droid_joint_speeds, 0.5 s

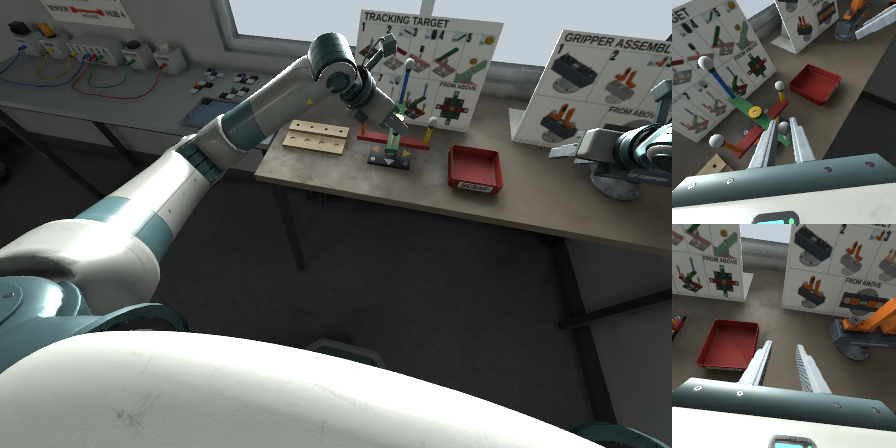R joints 80 68 -83 118 -133 65 62, 685 -403 158, 71 -4 -71, -6 -100 0, 44. L joints 60 24 -51 110 -128 79 21, 687 -6 172, 49 -51 -71, -72 -69 0, 23. Torso joints 656. Base. Camera 123 15 567, 53 13 -84, 23 -97 0

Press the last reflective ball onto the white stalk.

[0.00, -0.01, 0.00, -0.01, 0.00, 0.00, -0.01, 0.66, -0.02, 0.00, -0.01, -0.02, -0.02, -0.03, -0.02, 1.00, -0.001, 0.000, 0.000, 0.000]
